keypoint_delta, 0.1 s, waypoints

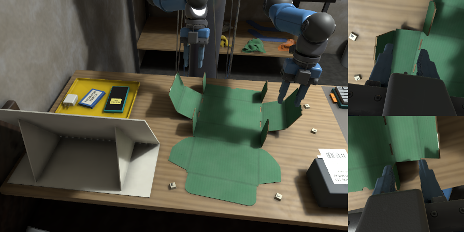R 67 543 825, -3 94 -34, -97 5 23, 40. L 353 545 624, -10 98 -17, -97 -6 23, 40. Base. Camera 683, 0 70 71, 100 0 0

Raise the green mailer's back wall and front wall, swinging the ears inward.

R551515555494498491494496490 L441514443519507528519501528 B500500500
